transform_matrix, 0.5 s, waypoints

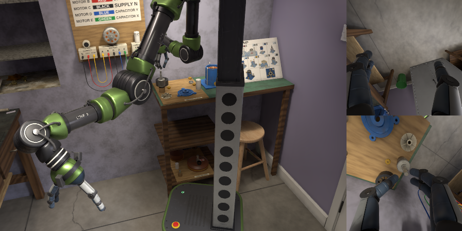R 325 -490 193, 6 11 -99, 51 85 12, 23, tips 0 -21 146, 12 20 147, -12 20 147. L 298 724 209, 0 0 -100, -100 0 0, 126, tips 0 75 145, 12 -74 147, -12 -74 147. Base. Camera -110 1235 806, 19 -85 -49, -98 -19 -5
right matrix: -0.860 0.507 0.061 0.325 0.511 0.853 0.107 -0.490 0.002 0.123 -0.992 0.193; gripper: 0.023; thumb: 0.000 -0.021 0.146; index: 0.012 0.020 0.147; middle: -0.012 0.020 0.147
left matrix: 0.001 -1.000 -0.002 0.298 -1.000 -0.001 -0.002 0.724 0.002 0.002 -1.000 0.209; gripper: 0.126; thumb: 0.000 0.075 0.145; index: 0.012 -0.074 0.147; middle: -0.012 -0.074 0.147
base: 0.000 0.000 0.000

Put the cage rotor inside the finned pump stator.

right matrix: -0.868 0.492 0.069 0.332 0.497 0.860 0.113 -0.487 -0.003 0.132 -0.991 0.131; gripper: 0.024
left matrix: 0.001 -1.000 -0.001 0.298 -1.000 -0.001 -0.001 0.724 0.001 0.001 -1.000 0.208
